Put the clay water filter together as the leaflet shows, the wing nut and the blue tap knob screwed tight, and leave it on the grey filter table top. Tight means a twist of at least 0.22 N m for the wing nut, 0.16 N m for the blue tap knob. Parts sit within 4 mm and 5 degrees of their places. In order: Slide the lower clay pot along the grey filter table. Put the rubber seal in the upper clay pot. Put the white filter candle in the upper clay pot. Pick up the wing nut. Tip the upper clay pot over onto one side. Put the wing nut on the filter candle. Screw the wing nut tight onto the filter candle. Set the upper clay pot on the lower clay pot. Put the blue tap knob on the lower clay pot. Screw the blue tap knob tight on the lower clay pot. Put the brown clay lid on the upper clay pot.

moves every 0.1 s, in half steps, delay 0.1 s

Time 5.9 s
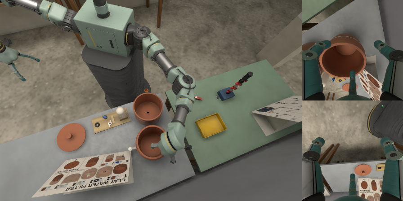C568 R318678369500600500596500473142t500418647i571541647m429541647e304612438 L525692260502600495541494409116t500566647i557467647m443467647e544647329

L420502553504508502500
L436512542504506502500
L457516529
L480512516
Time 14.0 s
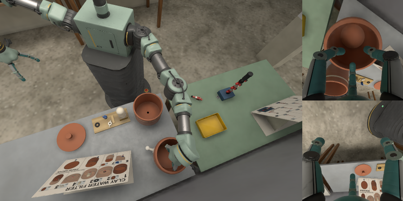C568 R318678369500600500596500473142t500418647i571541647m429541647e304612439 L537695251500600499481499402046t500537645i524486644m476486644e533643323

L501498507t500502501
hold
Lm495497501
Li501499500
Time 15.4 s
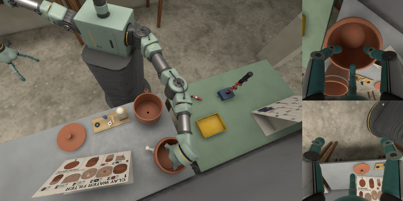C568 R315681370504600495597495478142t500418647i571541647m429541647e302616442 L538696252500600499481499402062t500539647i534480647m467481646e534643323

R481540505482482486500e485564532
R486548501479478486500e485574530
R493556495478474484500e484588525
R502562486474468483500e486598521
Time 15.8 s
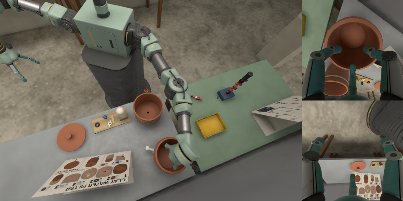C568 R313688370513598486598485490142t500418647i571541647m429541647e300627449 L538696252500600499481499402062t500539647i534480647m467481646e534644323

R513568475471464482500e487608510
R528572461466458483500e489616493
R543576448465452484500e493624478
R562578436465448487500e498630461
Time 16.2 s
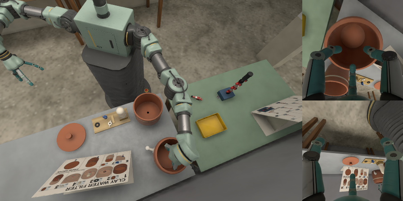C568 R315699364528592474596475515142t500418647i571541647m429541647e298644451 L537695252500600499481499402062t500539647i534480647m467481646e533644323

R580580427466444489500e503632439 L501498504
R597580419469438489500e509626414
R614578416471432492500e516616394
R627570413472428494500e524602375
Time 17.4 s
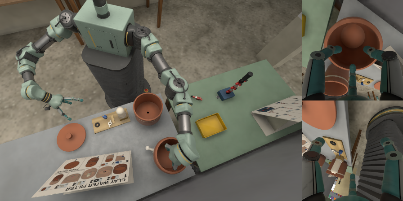C568 R379728325556583496503503600142t500418647i571541647m429541647e312682394 L538696252500600499481499402062t500539647i534480647m467481646e534644323

R602496461472418532500e580438369
R584494465473422534500e581432383
R568492470474426535500e581432399
R551490471477432536500e577428414
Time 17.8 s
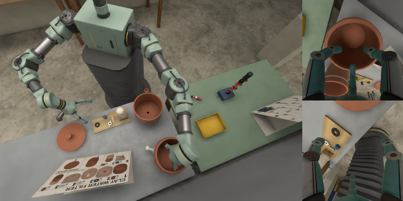C568 R395728318539592505455514588142t500418647i571541647m429541647e325673371 L538696252500600499481499402062t500539647i534480647m467481646e534644323

R539488472479438534500e574428426
R527488473483446534500e572426436
R517486476486454531500
R508486478487460528500
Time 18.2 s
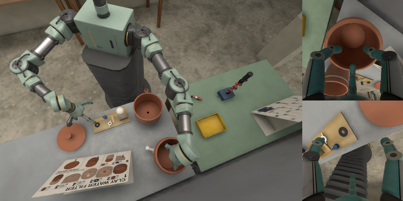C568 R401727313518598505424511564142t500418647i571541647m429541647e337661358 L538696252500600499481499402062t500539647i534480647m467481646e534643323

R505484481489466524500
R502486486490474520500e540458476
R501488489494480515500e534466481
R499492493497488510500e523478487
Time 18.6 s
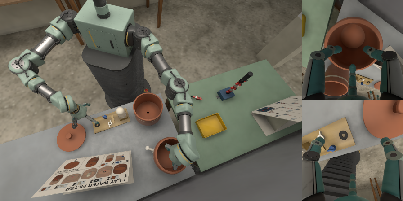C568 R402725309503600501412502548142t500418647i571541647m429541647e345652352 L538696252500600499481499402062t500539647i534480647m467481646e534644323

Re516494495
L497496505
hold
R498498504
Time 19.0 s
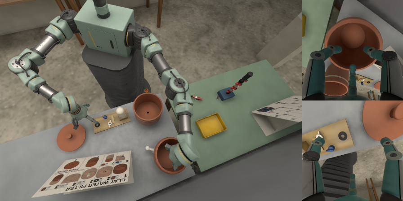C568 R402724308500600501410500544142t500418647i571541647m429541647e348649351 L538695252500600499481499402062t500539647i534480647m467481646e534643323

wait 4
R498496504
R498494504
hold
R498496504
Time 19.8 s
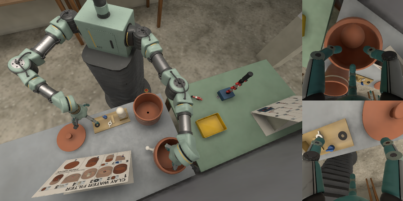C568 R402724309500600500410500545142t500418647i571541647m429541647e347649351 L538696252500600499481499402062t500539647i534480647m467481646e534643323

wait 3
R509504498t500507500i494496500m506496500
R517514492t500512500i490494500m510494500
R529530485498500501500t500511500i490494500m510494500
R537544479t500509499i491495499m509495499
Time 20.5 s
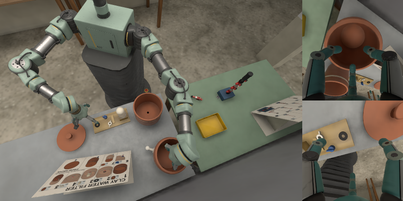C568 R403725308500600501410500545135t500425647i565537647m435537647e348650350 L538695252500600499481499402062t500539647i534480647m467481646e534643323

R540552476t500506500i491495500m509495500
R540554474t500505500i490495500m510495500
R534548478t500506500i490494500m510494500
R525540483t500507500i490494500m510494500
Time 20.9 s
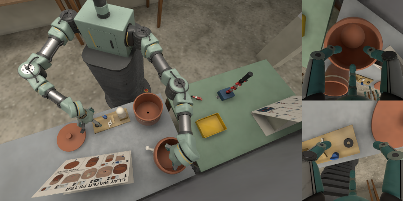C568 R409733304499600500410499545111t500434647i554531647m446531647e357655347 L538696252500600499481499402062t500539647i534480647m467481646e534643323

R514526492t500508500i490494500m510494500
Rt500508500i490494499m510494499
Rt500508500i490494496m510494496
R498498504499500498500t500508500i490494491m510494491
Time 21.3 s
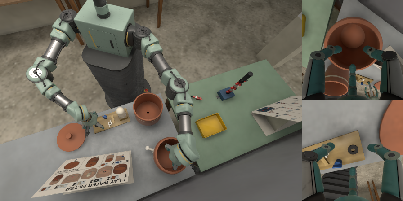C568 R413739301499600500410499545087t500443647i542524647m458524647e362660346 L538696252500600499481499402062t500539647i534480647m467481646e534643323

Rt500509500i488493487m512493487
Rt500511497i494497492m506497492
Rt500512492i496498494m504498494
Rt500512489i498499498m502499498
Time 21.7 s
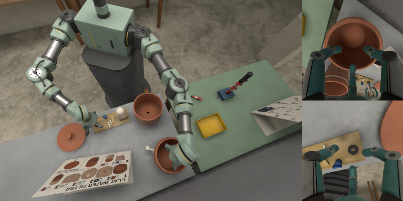C568 R413739301500600500410500544058t500454646i529516635m471516635e361660346 L538696252500600499481499402062t500539647i534480647m467481646e534643323

Rt500512491i497499499m503499499
Rt500514496i487493493m513493493
Rt500499500i500500499m500500499
Rt500498497
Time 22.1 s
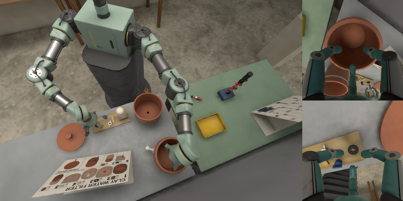C568 R413739301500600500410500544042t500470636i525515632m475515632e361660346 L538696252500600499481499402062t500539647i534480647m467481646e534643323

Rt500497497
Rt500500497
hold
hold
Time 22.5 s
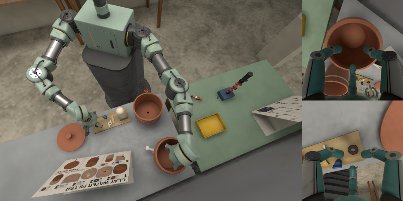C568 R413739301500600500410500545046t500469633i527516632m473516632e361660346 L538696252500600499481499402062t500539647i534480647m467481646e534643323

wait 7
R498508504
R497522502
R495536504
R497542502
R498538504
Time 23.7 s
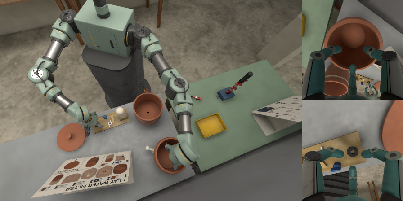C568 R412743301500600500410500545046t500469633i527516632m473516632e361662346 L538696252500600499481499402062t500539647i534480647m467481646e534643323

R501530504t500503500i497498501m503498501
R500522503t500504500i496498501m504498501
R500518503i496498500m504498500
Rt500506500i495497500m505497500
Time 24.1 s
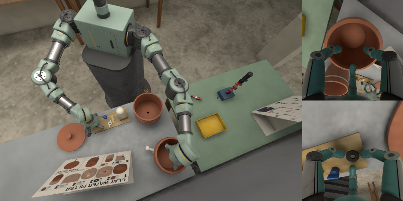C568 R412749301500600500410500545040t500472633i524514633m476514633e363666347 L538696252500600499481499402062t500539647i534480647m467481646e534643323

R500504503i495497500m505497500
Rt500504500
R500498503t500503500i496497500m504497500
Rt500503500i495497500m502499500
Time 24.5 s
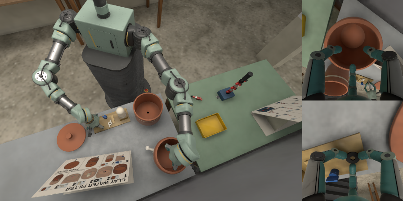C568 R412750301500600500410500545030t500477633i520511633m480512633e363667347 L538696252500600499481499402062t500539647i534480647m467481646e534643323

Rt500501500i500500499m500500499
Rt500500499i497498498m504498498
Rt500501498i495497497m505497497
Ri497498498m504498498
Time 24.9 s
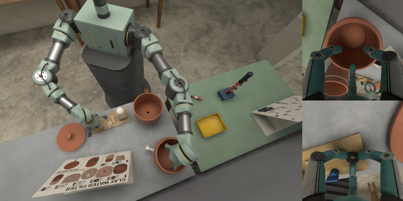C568 R412750301500600500410500544029t500477633i519511633m481511633e363667347 L538696252500600499481499402062t500539647i534480647m467481646e534643323

hold
hold
R500488503
R500476503
R497460502
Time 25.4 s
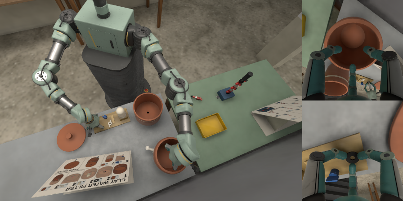C568 R412750301500600500410500544029t500477632i519510632m481511633e363667347 L538696252500600499481499402062t500539647i534480647m467481646e534643323

R498446504500498500500
R501432504500494500500m504498498 L498490507
R507418505499488498500 L499486508
R516404510499480498500 L502480509
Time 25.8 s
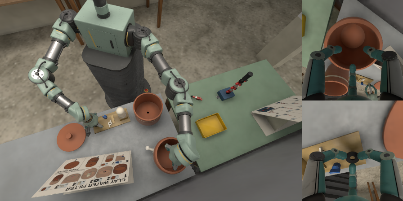C568 R412742301500600500410500544029t500477632i519510632m481511633e361662346 L538695252500600499481499402062t500539647i534480647m467481646e534643323

R527390515499472496500i496499499 L504480512
R539384520499466496500 L507480515500498500500
R544380521498462494500i496499498 L508484519
R550382525498458494500m505498498 L509486524
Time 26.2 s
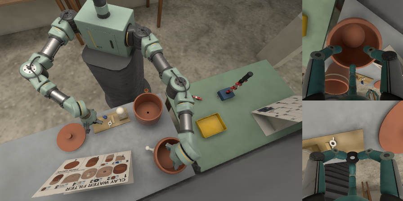C568 R416725303502600499405502530029t500477632i519510633m481511633e360650346 L539693253500600499481499402062t500539647i534480647m467481646e536642324

R551384526498456494500 L508490527500498500500
R553392529496452495500t500502499e521440501 L509492531
R552402530496450495500m505497497 L507494535500498500500
R544422527496456495500i495498498 L506496533
